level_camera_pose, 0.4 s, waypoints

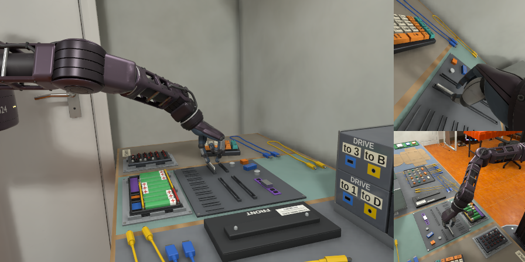R 31 253 761, 0 100 0, 99 0 13, 6, tips 13 26 104, 13 53 106, 5 37 62, -8 34 56, -18 33 50. Base. Camera 290, -1 22 98, 100 5 0
R508563440500600500599500513006t500500500i500500500m500500500r500500500l500500500 B500500500

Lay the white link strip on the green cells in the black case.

R508565440501600501599499513002t500504500i501494500m501501499l500501499
